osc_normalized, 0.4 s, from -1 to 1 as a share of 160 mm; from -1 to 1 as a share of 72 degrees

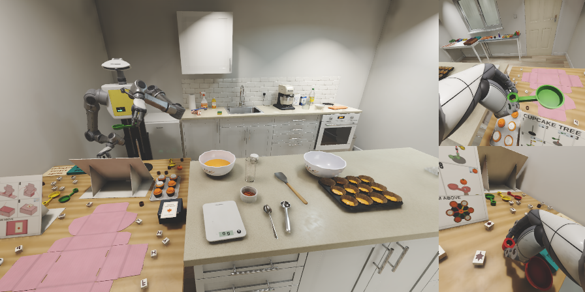R 349 -207 50, 38 8 -92, 40 -91 9, 19, tips 16 33 134, 26 68 135, 7 67 135, -11 47 60. L 722 109 468, 13 -37 -92, -94 -35 0, 18, tips 16 -33 133, 26 -66 135, 7 -69 134, -11 -46 60. Base. Camera 1845 252 779, -86 29 -41, 32 95 -1

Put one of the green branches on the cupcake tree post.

[-0.017, 0.002, -0.124, 0.000, 0.000, 0.000, 0.93, 0.000, 0.000, 0.000, 0.000, 0.000, 0.000, 0.000, 0.000, 0.000, 0.000, 0.000, 0.000, -0.001, -0.002, 0.001, 0.000, 0.000, 0.000, 0.94, 0.000, 0.000, 0.000, 0.000, 0.000, 0.000, 0.000, 0.000, 0.000, 0.000, 0.000, 0.000, 0.000, 0.000, 0.000]
